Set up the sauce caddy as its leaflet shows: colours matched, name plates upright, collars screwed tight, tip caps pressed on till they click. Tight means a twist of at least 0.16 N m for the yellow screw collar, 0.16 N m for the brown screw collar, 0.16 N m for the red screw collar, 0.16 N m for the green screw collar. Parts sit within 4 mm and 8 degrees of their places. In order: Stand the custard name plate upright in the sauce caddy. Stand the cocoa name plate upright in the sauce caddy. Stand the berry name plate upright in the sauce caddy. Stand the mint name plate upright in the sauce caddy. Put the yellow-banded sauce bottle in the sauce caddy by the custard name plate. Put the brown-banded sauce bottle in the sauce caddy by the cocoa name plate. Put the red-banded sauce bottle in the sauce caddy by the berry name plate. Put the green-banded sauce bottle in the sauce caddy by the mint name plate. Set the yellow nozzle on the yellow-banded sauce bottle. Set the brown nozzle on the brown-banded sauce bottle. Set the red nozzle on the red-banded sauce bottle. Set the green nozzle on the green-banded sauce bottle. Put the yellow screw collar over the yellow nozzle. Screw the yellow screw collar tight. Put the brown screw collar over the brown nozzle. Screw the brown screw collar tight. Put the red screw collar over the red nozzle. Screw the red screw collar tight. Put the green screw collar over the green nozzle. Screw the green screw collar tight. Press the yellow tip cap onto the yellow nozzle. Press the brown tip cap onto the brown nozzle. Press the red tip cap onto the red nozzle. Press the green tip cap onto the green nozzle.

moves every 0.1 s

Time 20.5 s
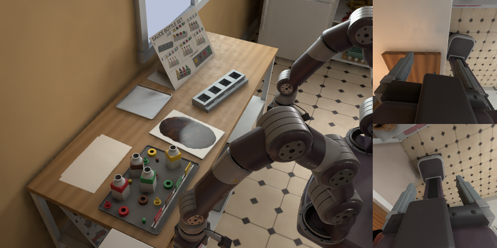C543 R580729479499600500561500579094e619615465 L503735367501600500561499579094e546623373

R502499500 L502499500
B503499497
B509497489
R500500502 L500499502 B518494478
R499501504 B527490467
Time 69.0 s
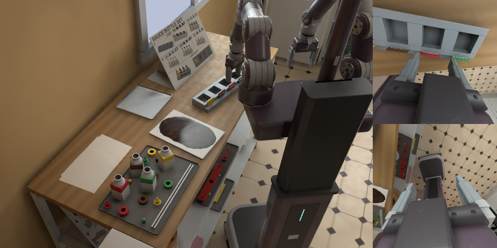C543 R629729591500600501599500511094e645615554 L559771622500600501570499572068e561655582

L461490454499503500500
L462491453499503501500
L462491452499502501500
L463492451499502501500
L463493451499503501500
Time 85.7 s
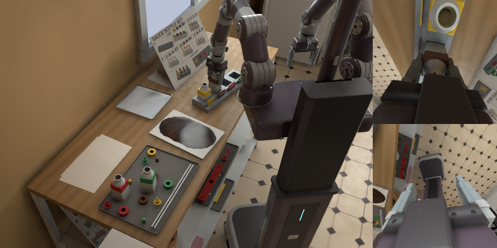C543 R629729591500600501599500511094e645615554 L538769613499600500426500567053e548651578

L501512499
L500513500
L500511500
L500508499
L500506499
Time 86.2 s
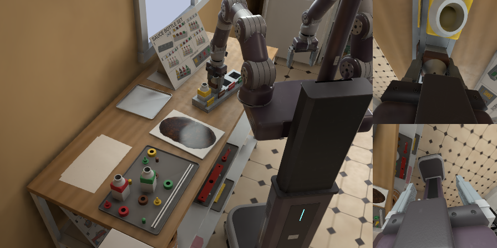C543 R629729591500600501599500511094e645615554 L538776613499600500426500567053e547657580

L500503500
hold
hold
hold
L500501500501500500515
hold
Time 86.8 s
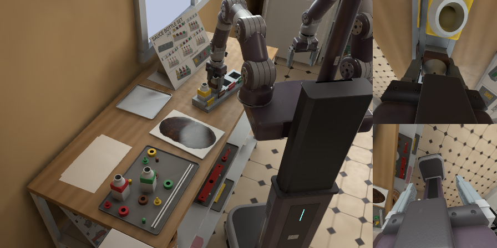C543 R629729591500600501599500511094e645615554 L538776613500600500426500567068e547657580

hold
hold
L501494498
L501485498
L500475496
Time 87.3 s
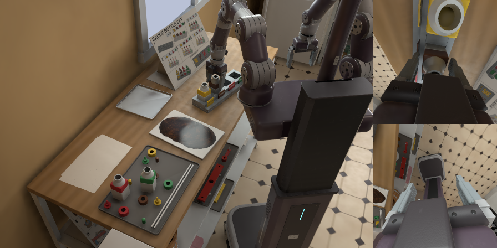C543 R629729591500600501599500511094e645615554 L538772613500600500426499567068e547655579

L497467492
L489466481499499500500
L479469464499498500500
L471475453500497500500
L468482448500497500500
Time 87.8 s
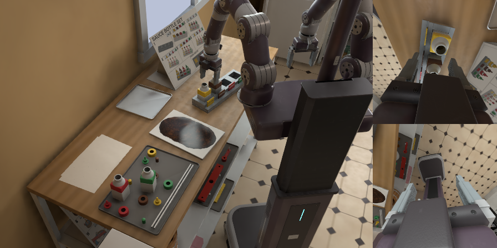C543 R629729591500600501599500511094e645615554 L527756597500600501424499565068e543639566

L467487446499497501500
L467490446
L468493447498498500500
L467494446499497500500
L467496445499497501500
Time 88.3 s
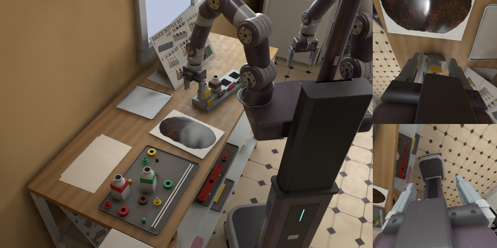C543 R629729591500600501599500511094e645615554 L508752568500600502421499562068e531631548

L468497444498497501500
L468497445498497501500
L467497445499497500500
L467498445499497500500
L468499444498497501500
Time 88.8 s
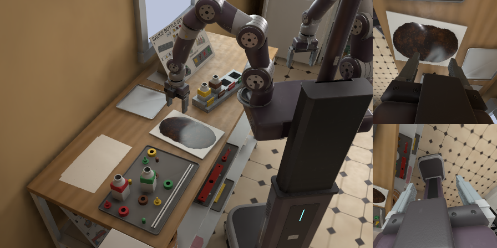C543 R629729591500600501599500511094e645615554 L490751539501600502418499557068e520631530

L468499446498497501500
L467499445
L467499445499498501500
L468499445499497501500
L468500445498497500500
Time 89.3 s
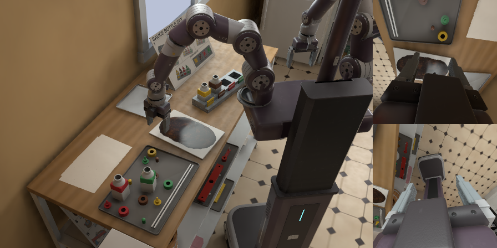C543 R629729591500600501599500511094e645615554 L471751510500600502415499553068e511635513

L467501446498497500500
L467501446499497501500
L467501445499497501500
L468502446499497501500
L468503446499497501500
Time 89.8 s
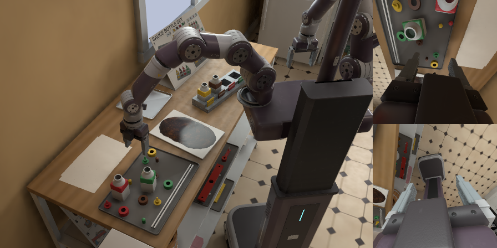C543 R629729591500600501599500511094e645615554 L452753481501600502413500549068e502646497

L468505446499498501500
L469507448499498501500
L474509457498498502500
L483512472498498503500
L492510485498499503500
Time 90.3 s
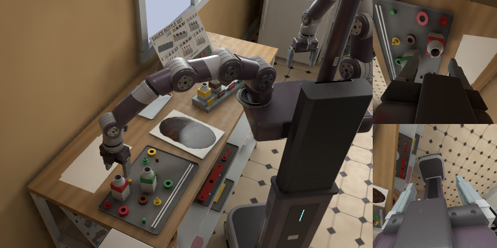C543 R629728591500600501599500511094e646615554 L438758460499600501411499546068e495666484

L497504494
hold
L501500501
hold
L501505500
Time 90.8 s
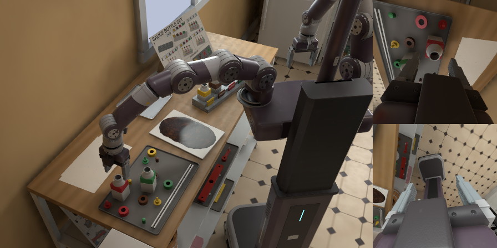C543 R629729591500600501599500511094e646615554 L437759459497600500411498546068e495668484

L501514500501500499500
L501524500501500498500
L500532501
L500533501
L501528500
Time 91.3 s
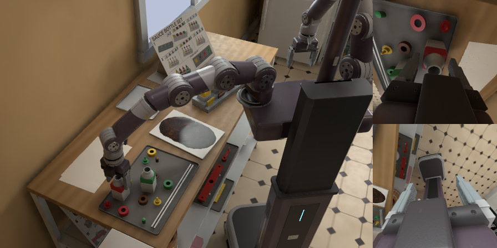C543 R629728591500600501599500511094e646615554 L437774459500600501411500546068e493680483

L501519500
L501508501
L501501501500500500460
L501499500500500500460
L501499500499500501460
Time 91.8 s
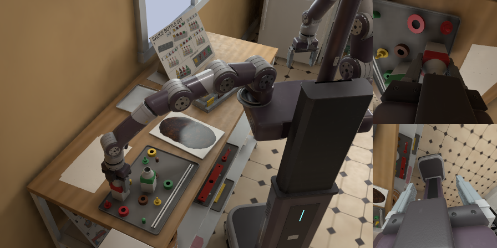C543 R629729591500600501599500511094e646615554 L437778459500600501411499546053e492685483

L501499501500500500490
L501493501500500500490
L502484501500500500490
L505470505
L510456513500501500500
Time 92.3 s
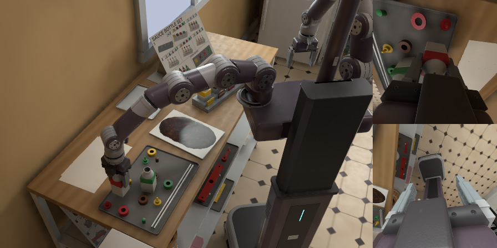C543 R629728591500600501599500511094e645615554 L438769460499600500411499546053e493678483

L517450523
L524453534500501499500
L528460542501502499500
L530467545501502499500
L532472548501502498500
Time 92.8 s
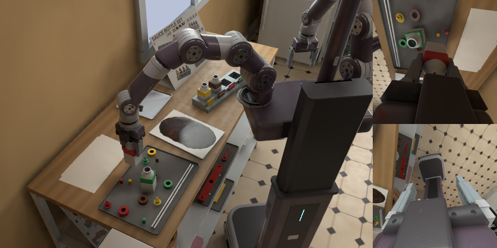C543 R629729591500600501599500511094e645615554 L452747480498600500413499549053e502646494

L534476550501503498500
L535480551
L535483551501502499500
L535485551501502499500
L535486551501502499500
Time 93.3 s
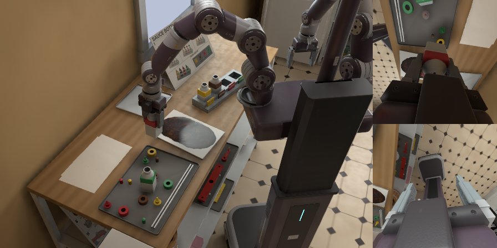C543 R629729591500600501599500511094e645615554 L471738508499600500415499552053e517629510

L534488552501503499500
L534490552
L535490552501502499500
L536491552502503499500
L535493551502503499500
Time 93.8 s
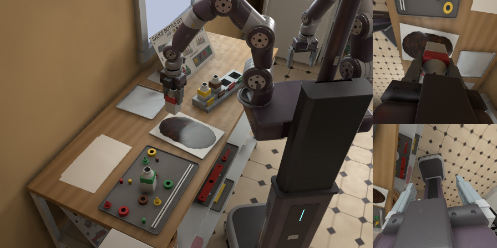C543 R629729591500600501599500511094e645615554 L490733536499600499417499556053e531621523

L535493552
L535494552501502499500
L535495552501503499500
L535496552502502499500
L536496552502502499500
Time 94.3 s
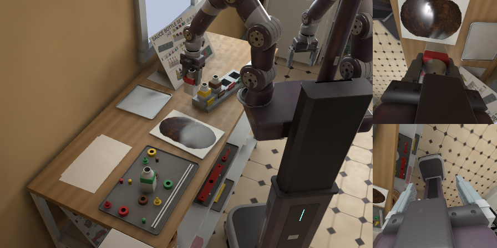C543 R629729591500600501599500511094e645615554 L509730564499600499419499559053e542619533

L536497552502502499500
L535499552502502499500
L535502552501503499500
L536504552
L535506552502502499500
